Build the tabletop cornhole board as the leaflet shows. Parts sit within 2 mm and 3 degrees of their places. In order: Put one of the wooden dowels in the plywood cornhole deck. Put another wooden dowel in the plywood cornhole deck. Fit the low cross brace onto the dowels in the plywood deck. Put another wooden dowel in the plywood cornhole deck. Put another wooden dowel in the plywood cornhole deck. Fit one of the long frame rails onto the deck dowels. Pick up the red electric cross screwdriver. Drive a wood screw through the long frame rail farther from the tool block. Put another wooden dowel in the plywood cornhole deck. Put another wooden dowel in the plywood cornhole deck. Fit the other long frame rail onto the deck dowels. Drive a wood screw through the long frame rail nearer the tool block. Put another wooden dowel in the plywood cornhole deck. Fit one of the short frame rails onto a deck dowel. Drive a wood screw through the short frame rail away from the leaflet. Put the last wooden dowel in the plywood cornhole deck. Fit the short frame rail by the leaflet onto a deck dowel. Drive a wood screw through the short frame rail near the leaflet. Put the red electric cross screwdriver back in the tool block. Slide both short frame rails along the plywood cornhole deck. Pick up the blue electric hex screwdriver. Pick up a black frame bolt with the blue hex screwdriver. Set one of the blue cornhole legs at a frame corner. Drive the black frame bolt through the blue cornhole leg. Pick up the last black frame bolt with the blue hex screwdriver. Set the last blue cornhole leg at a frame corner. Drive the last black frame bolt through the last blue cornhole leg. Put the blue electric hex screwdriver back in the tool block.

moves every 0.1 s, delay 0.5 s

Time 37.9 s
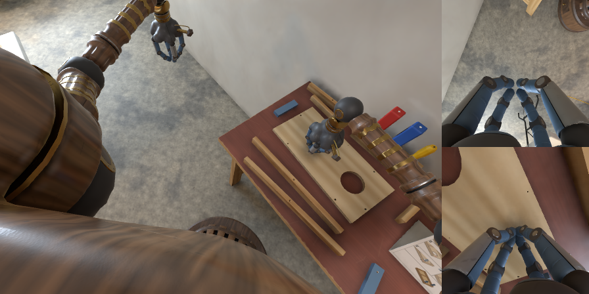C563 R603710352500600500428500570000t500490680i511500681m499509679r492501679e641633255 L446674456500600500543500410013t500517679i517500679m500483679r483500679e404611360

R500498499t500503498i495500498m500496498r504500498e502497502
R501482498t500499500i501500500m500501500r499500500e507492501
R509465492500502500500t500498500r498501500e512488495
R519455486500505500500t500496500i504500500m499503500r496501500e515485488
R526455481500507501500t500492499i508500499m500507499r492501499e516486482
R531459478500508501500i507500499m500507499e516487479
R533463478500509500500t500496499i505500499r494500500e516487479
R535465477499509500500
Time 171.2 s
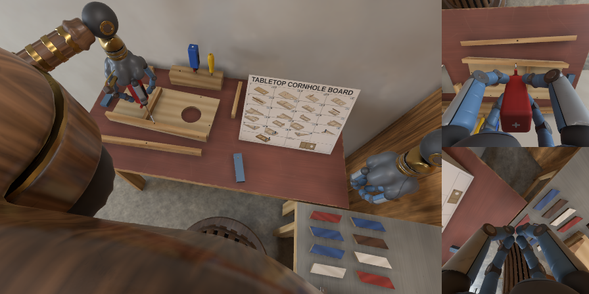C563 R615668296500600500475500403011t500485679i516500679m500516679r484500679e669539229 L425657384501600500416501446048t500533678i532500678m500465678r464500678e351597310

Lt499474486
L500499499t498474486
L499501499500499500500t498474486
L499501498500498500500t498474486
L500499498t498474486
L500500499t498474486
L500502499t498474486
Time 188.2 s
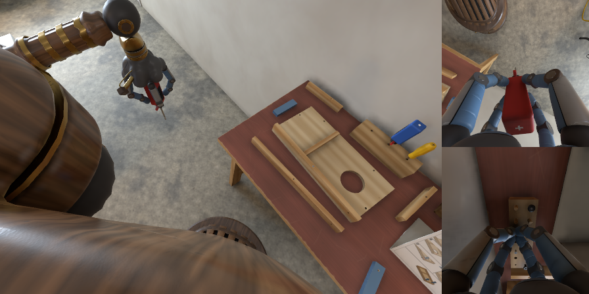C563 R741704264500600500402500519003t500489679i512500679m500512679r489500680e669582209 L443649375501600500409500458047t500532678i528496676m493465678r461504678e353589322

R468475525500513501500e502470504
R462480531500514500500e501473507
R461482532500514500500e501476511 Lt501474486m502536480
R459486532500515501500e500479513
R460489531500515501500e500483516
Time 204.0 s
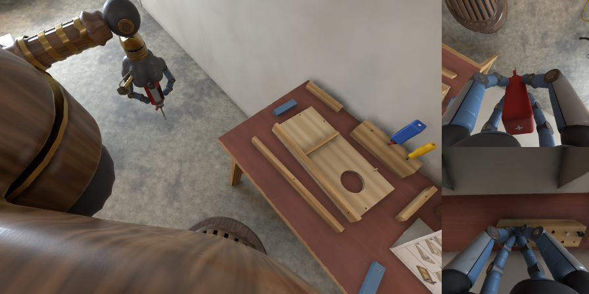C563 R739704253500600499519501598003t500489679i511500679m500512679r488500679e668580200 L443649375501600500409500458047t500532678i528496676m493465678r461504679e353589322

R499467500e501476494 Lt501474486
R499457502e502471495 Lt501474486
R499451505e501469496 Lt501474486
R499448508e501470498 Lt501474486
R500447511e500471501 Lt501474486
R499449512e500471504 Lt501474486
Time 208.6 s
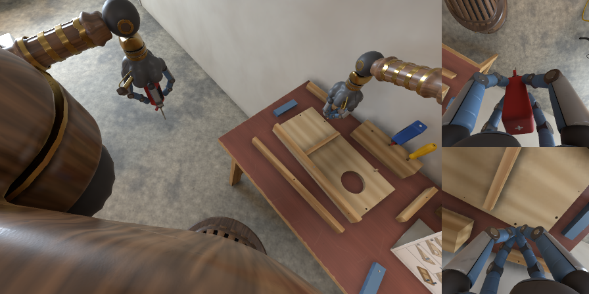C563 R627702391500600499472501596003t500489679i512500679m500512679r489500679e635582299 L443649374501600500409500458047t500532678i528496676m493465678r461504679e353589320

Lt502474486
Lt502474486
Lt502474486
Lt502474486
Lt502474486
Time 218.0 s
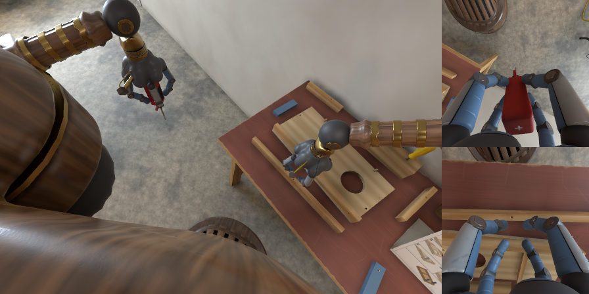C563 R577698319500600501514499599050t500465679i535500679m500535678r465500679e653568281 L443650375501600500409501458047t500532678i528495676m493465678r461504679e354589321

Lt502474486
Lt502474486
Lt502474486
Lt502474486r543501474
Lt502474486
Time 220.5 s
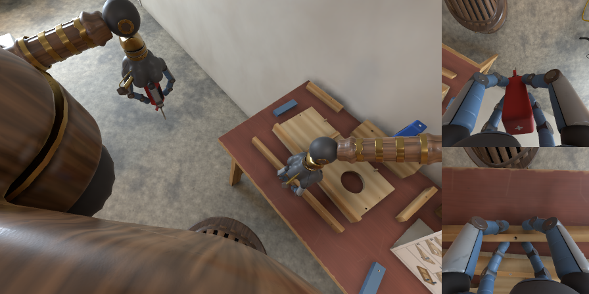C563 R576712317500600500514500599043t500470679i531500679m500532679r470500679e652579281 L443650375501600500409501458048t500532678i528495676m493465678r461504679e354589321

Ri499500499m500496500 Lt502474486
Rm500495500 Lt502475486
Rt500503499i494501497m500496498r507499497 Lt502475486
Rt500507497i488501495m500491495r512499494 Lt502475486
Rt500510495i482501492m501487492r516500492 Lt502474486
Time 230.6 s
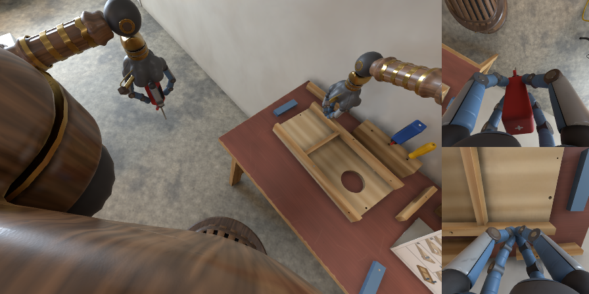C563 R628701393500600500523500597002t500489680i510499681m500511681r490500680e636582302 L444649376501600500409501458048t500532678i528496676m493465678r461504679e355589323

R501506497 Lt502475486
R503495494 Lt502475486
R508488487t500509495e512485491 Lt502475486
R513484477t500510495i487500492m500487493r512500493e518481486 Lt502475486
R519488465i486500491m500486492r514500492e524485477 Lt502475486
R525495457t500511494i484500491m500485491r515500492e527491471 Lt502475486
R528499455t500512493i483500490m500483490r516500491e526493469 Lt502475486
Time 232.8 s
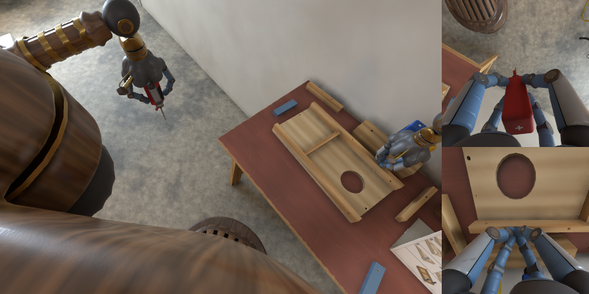C563 R665698328500600500523500597004t500489680i510500680m500512681r489500680e669566243 L443649375501600500409501458048t500532678i528496676m493465678r461504679e353589321

R500519498t500512493i484501491m500484491r516500491 Lt502475486
R500520498 Lt502475486
R500519498t500512494 Lt502475486
Ri484501492 Lt502475486
R500518498m500484492 Lt502475486
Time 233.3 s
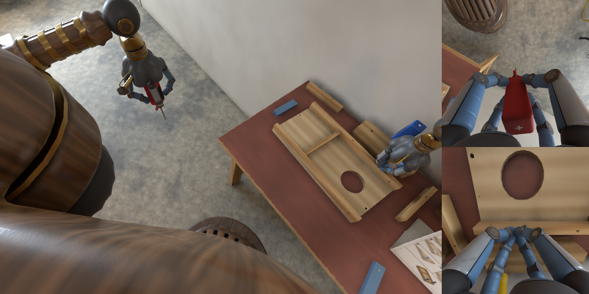C563 R667702328500600500523500597003t500488680i510500680m500511680r489500680e669570243 L443650375501600500409501458048t500532678i528496676m493465678r461504679e354589322

Rt500512494 Lt502475486
R500518498 Lt502475486
R500520498i484501491 Lt502475486
R500522498r516501491 Lt502475486m503535481
Lt502475486
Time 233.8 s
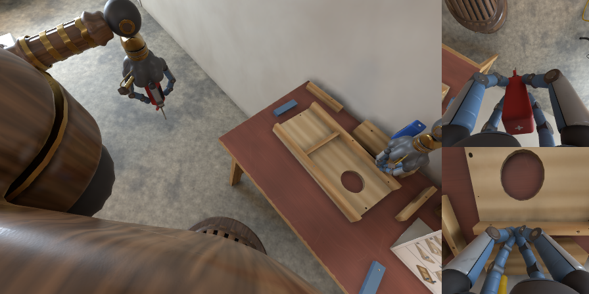C563 R667702329500600500523500597001t500489680i509499680m500510680r490499680e670571244 L444650376501600500409501458048t500532678i528496676m493465678r461504679e355589323

Lt502475486
Lt502475486
Lt502475486
R500518498 Lt502475486
R500507498 Lt502475486
R498497501e500494503 Lt502475486r542502474
R491491512e497491515 Lt502475486
R482489524 Lt502475486
R476492533r516500491 Lt502475486
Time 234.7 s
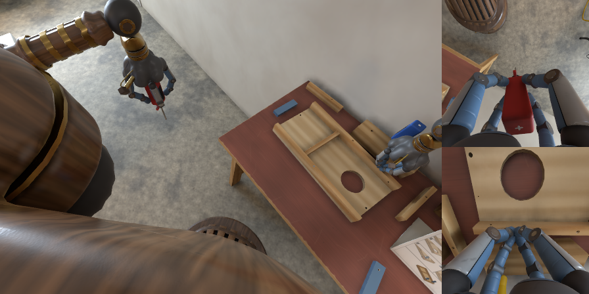C563 R668702329500600500523500597001t500489680i509499680m500510680r490499680e670571244 L444650376501600500409501458048t500532678i528496676m493465678r461504679e355589323

R472498539 Lt502475486
R472499542e484508543 Lt502475486
R473501543 Lt502475486
R473501543 Lt502475486
R473500541i484500491m500485491r515500492e478511541 Lt502475486
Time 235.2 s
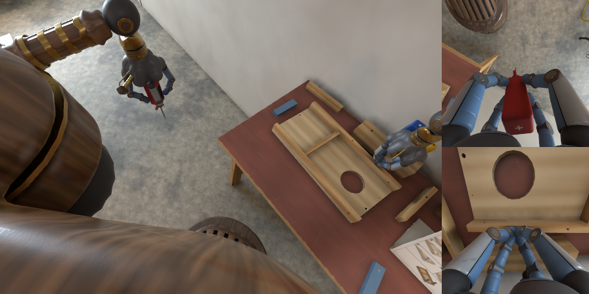C563 R661700335500600500523500597002t500489680i510500680m500511681r490500680e666570251 L442650375500600500409500458048t500532678i528496676m493465678r461504678e353589321

R473499541t500506497i492501496m500492496r508501496e476510540 Lt502475486
R473499541e474513539 Lt502475486
R473501541m499492496r508501496e471514539 Lt502475486
R474501541m499492495e469512537 Lt502475486i467501479
R476500538t500506496 Lt502475486
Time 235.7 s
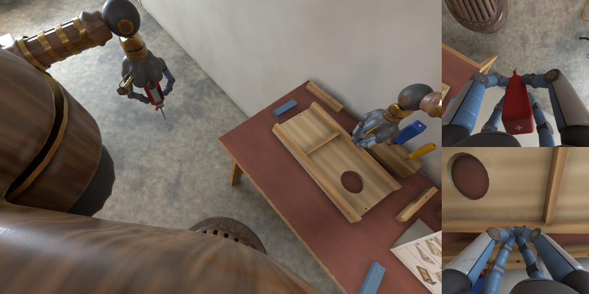C563 R646700359500600499523501597002t500489680i510500680m500511681r490500680e657574273 L443650375501600500409500458048t500532678i528496676m493465678r461504678e353589321

R479501531i492501495m499492495r508500495 Lt502475486
R487505518 Lt502475486
R495509506r507499496 Lt502475486
R500510500t500505497 Lt502475486
R501513498i493502496m500494496 Lt502475486
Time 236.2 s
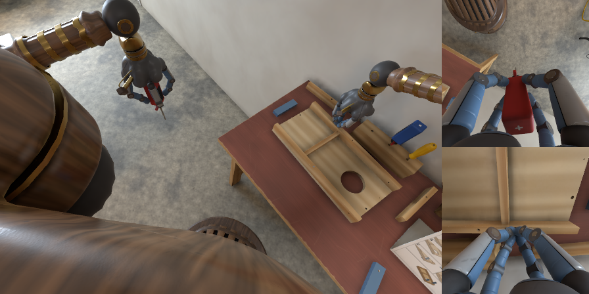C563 R631700383500600499523501597003t500489680i510500681m500512681r489500681e642580293 L443649375501600500409500458048t500532678i528496676m493465678r461504678e353589321

R501517498t500506497i492502496m500493496r508500496 Lt502475486
R501520498t500510495i487502493m500488493r512500493 Lt502475486
R501520498t500512494i484501492m500485492r515500492 Lt502475486
Rm500484492 Lt502475486
Rr515500492 Lt502475486
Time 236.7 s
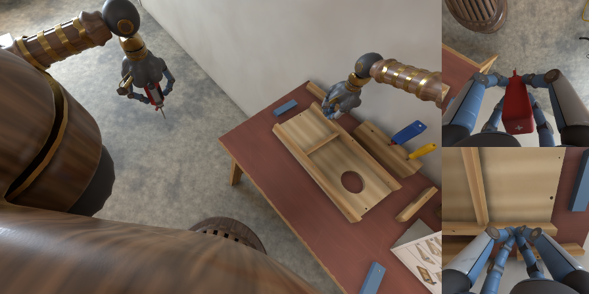C563 R627702391500600500523500597003t500488680i510499680m500511680r489499680e637584299 L443649375501600500409501458048t500532678i528495676m493465678r461504678e354589322

Rt500512494 Lt502475486
Rt500513494i484501492r516501492 Lt502475486
R500520497 Lt502475486
R501522497 Lt502475486
Ri484500491 Lt502475486
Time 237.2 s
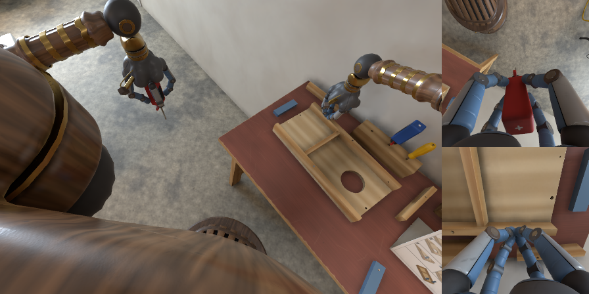C563 R628703392500600500523500597002t500489680i509499680m499510680r490499680e637586300 L444650376501600500409501458048t500532678i528495676m493465678r461504678e355589323

Lt502475486
Lt502475486
Lt502475486
R501519497e496507502 Lt502475486
R501508497e500500501 Lt502475486
R503499494e506495496 Lt502475486
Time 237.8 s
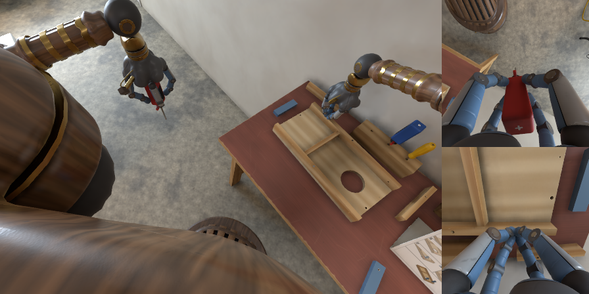C563 R628702393500600500523500597002t500489680i509500680m500511680r490500680e637586300 L444650376501600500409501458048t500532678i528495676m493465678r461504678e355589324

R509494484e515490488 Lt502475487r542501475
R517491471m500483491r516500491 Lt502475486
R522491461 Lt502475486
R525496456e527492470 Lt502475486
R527500456e524492470 Lt502475486i467502479
R527501458 Lt503475486
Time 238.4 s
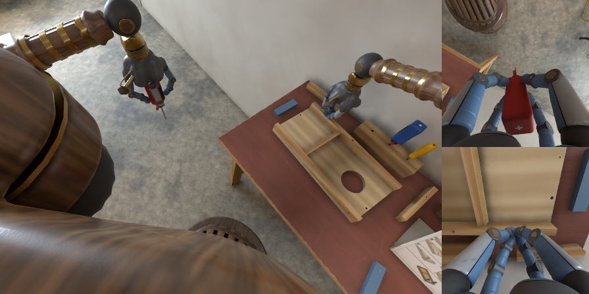C563 R628702390500600499523501597002t500489681i509500681m500511681r490500681e639582296 L443649375501600500409500458048t500532678i528495676m493465678r461504678e354588321

R527501458 Lt503475486
R527501457t500508496i489500494m500489494r510500494e519496468 Lt503475486
R527500457t500506496i492500495m500492495r508500495e517493468 Lt503475486
R527500456i492501495r508501495e516494466 Lt503475486
R527500456m499492495e514495467 Lt503475486
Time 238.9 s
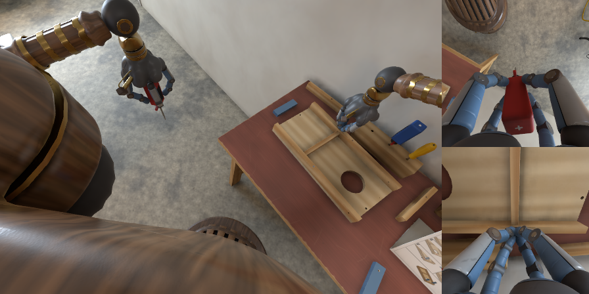C563 R642700366500600501523499597002t500489681i510500681m500511681r490500681e655575277 L443649375501600500409501458048t500532678i528496676m493465678r461504678e353589321

R526500458i492501496r508501496 Lt503475486
R526500460t500506497 Lt503475486
R522502465r507500496 Lt503475486
R514504477e504501485 Lt503475486
R506508488e500503499 Lt503475486
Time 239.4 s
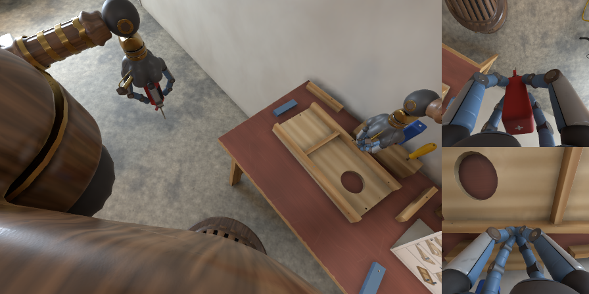C563 R655700345500600501523499597003t500489680i510500680m500512681r489500680e665570256 L443649375501600500409501458048t500532678i528496676m493465678r461504678e353588321

R502510496i493500496m500492496e499508503 Lt503475486
R501511498t500505497e498510506 Lt503475486
R500515498t500506497i492501496m500492496r508500496 Lt503475486
R500518498t500510495i487500493m500487493r513500493 Lt503475486
R500519498t500512493i484500491m500484491r516500491 Lt503475486
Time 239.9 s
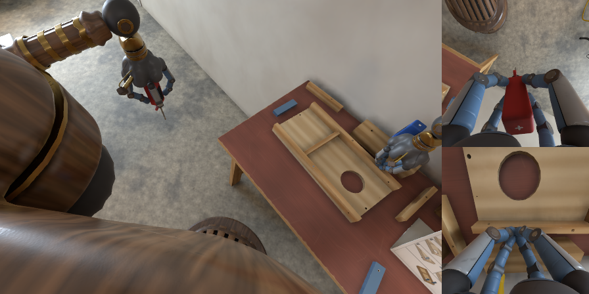C563 R666701328500600501523500597004t500489680i510501681m499512681r489500680e668569243 L443649375501600500409501458048t500532678i528496676m493465678r461504678e353588322

Lt503475486
Lt503475486
Rt500512494 Lt503475486
R500518497i484500491m501484491 Lt503475486
R500520497 Lt503475486
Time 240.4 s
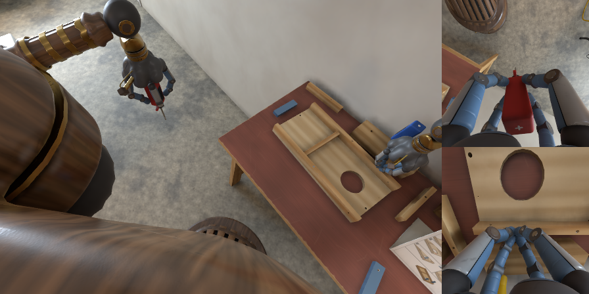C563 R667703329500600500523500597003t500489680i510500680m499511680r490500680e670571245 L443650376501600500409501458048t500532678i528496676m493465678r461504678e355589323

R500522497r516500492 Lt503475486
Rt500512494 Lt503475486
Lt503475486
Lt503475486
Rr516500491 Lt503475486
R500518497i484500492m500484492r515500492 Lt503475486
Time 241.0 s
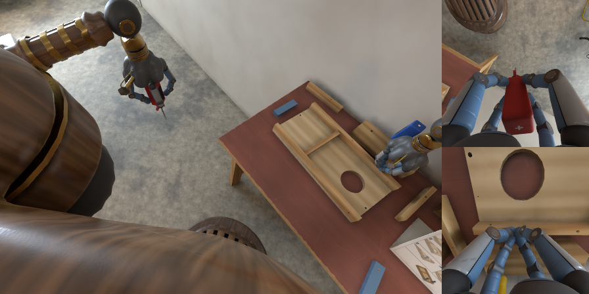C563 R668703329500600500523500597002t500489680i509500680m499511680r490500680e670572245 L444650376501600500409501458048t500532678i528496676m493465678r461504678e355589323

R500507497t500507495i491500494m500490494r509500494 Lt503475486m502535481
R500496498t500499498i501500498m500500498r499500498 Lt503475486
R500491498t500495499i506500499m500505499r494500499 Lt503475486
R499489498e500490502 Lt503475486
R498492498i504500500e500495502 Lt503475486
Re499501503 Lt503475486
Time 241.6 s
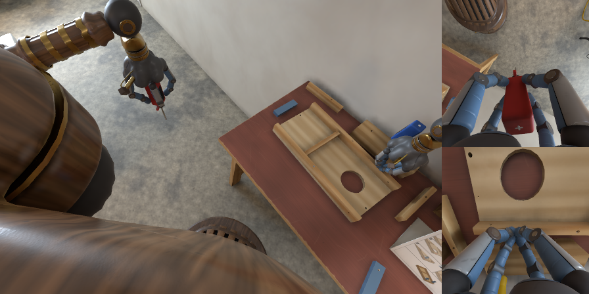C563 R667703328500600500523500597002t500489680i509500680m500511680r490500680e669571244 L444650376501600500409501458048t500532678i528496676m493465678r461504678e355589323

Lt503475486
Lt503474486
Lt503475486
Lt503475486
R499495498 Lt503475486
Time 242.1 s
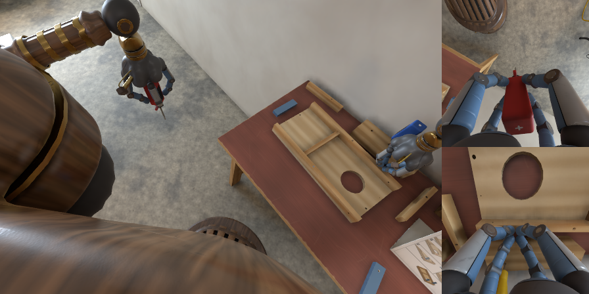C563 R666699327500600500523500597012t500484679i515500679m500516679r484500679e669568242 L443649375501600500409501458048t500532678i528496676m493465678r461504678e353589321

R497483496 Lt503475486
R493472493 Lt503475486
R482469484500499500500e502475490 Lt503475486
R472472475e502472485 Lt503475486
R467475472500499500500e501475485 Lt503475486
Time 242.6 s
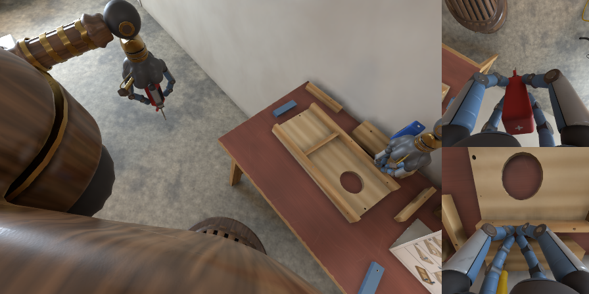C563 R666700327500600500523500597012t500484679i516500679m500516679r484500679e669568242 L443651375501600500409500458048t500532678i528496676m493465678r461504678e353589321

R465477471499499501500e500478485 Lt503475486
R466477470499498501500e499479486 Lt503475486
R466478471e499479485 Lt503475486m503535481
R466478471500499501500e498480487 Lt503475486
R468480473 Lt503475486i467501479
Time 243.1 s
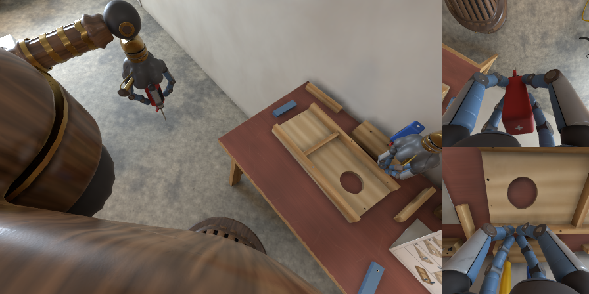C563 R654685318501600501522499598012t500484679i516500679m500516679r484500679e670554234 L443651375501600500409501458048t500532678i528496676m493465678r461504678e353590321

R476484479499499501500 Lt503475486
R484490486 Lt503475486
R492496493 Lt503475486
Lt503475486
Lt503475486
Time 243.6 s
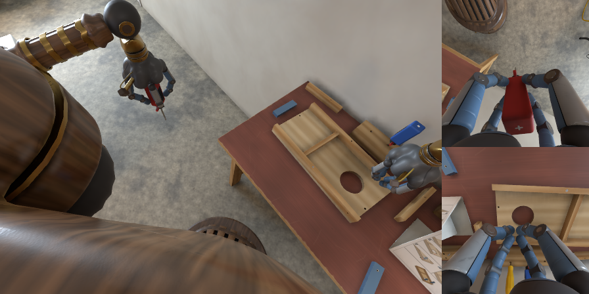C563 R636673303501600501520499598012t500484679i516500679m500516679r484500679e669541224 L443651375501600500409500458048t500532678i528496676m493465678r461504678e353590321

Lt503475486
Lt503475486 B500499499
Lt503475486 B499495493
Lt503475486 B498488482
Lt503475486 B497480471
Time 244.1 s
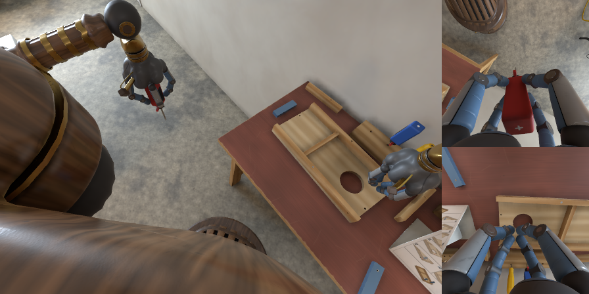C563 R631670299500600499519501598012t500484679i516500679m500516679r484500679e669539223 L443651375501600500409500458048t500532678i528495676m493465678r461504678e353590321

Lt503475486 B496473460
Lt503475486 B494466451
R502500497 Lt503475486 B493461443
Lt503475486 B492457436
Lt503475486 B490454430
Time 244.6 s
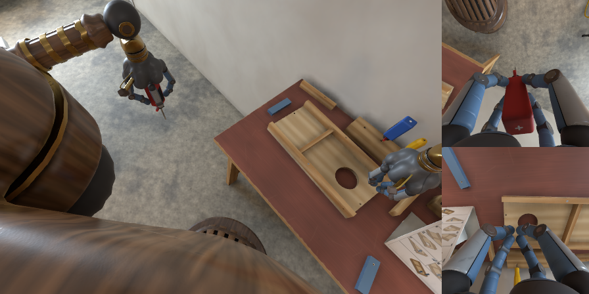C563 R632669299500600499519501598012t500484679i516500679m500516679r484500679e671539222 L444651375501600500409501458048t500532678i528495676m493465678r461504678e355590320

Lt503475486 B489451427
Lt503475486 B489450425
Lt503475486 B490450424
Lt503475486i467502479 B490451425
Lt503475486 B490452428
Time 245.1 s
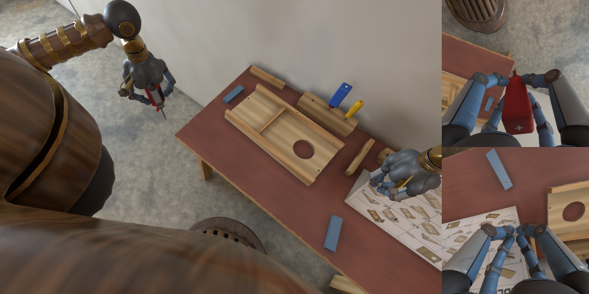C563 R631670299500600499519501598012t500484679i516500679m500516679r484500679e669539222 L443651375501600500409501458048t500532678i528495676m493465678r461504678e353590320

Lt503475486 B491455433
Lt503475486 B492460440
Lt503475486 B493465447
Lt503475486 B495471456
Lt503475486 B497477466
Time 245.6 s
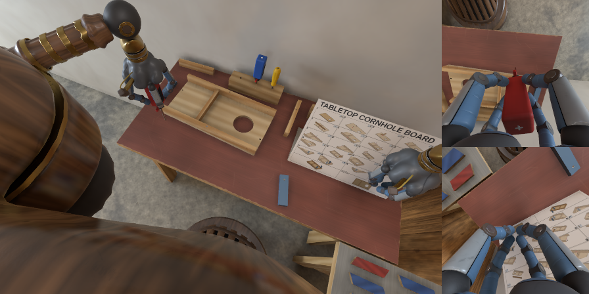C563 R631670299500600499519501598012t500484679i516500679m500516679r484500679e668539222 L442651375500600500409500458048t500532678i528496676m493465678r461504678e353590321

Lt503475486 B498485476
Lt503475486 B499492487
Lt503475486
Lt503475486
Lt503475486
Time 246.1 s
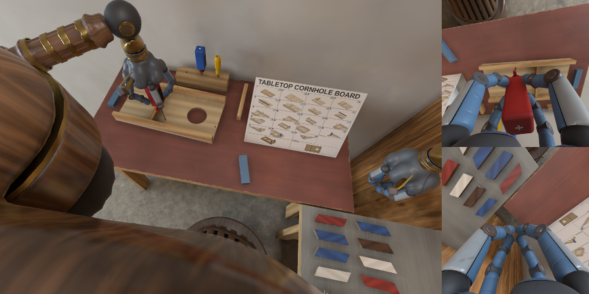C563 R631670300499600500519500598012t500484679i516500679m500516679r484500679e668539223 L442651376500600500409500458048t500532678i528496676m493465678r461504678e352590322

Lt503475486
Lt503475486
Lt503475486
Lt503475486
Lt503475486
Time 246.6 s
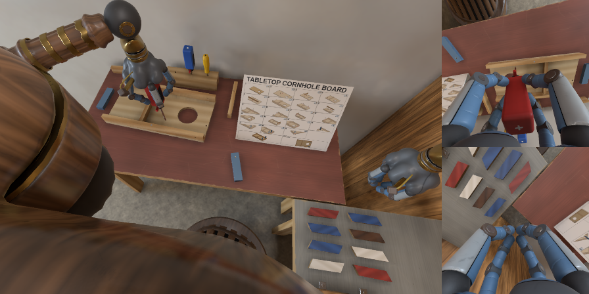C563 R631670299500600499519501598012t500484679i516500679m500516679r484500679e669539223 L443651375501600500409500458048t500532678i528496676m493465678r461504678e354590321

Lt503475486
Lt503475486
L506498504t503475486
L517498514500501500500t503475486
L528498524501502500500t503475486
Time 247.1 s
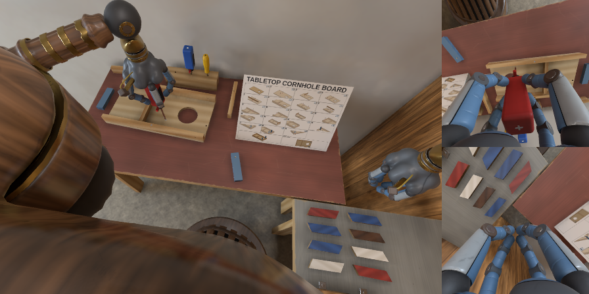C563 R631670299500600499519501598012t500484679i516500679m500516679r484500679e669539223 L443651375501600500409500458048t500532678i528496676m493465678r461504678e353590321

L535499530501503500500t503475486
L538499533501503500500t503474486
L539498533501503500500t503474486
L538497532501503500500t503475486e536496542
L538497532502503500500t503475486e536496538
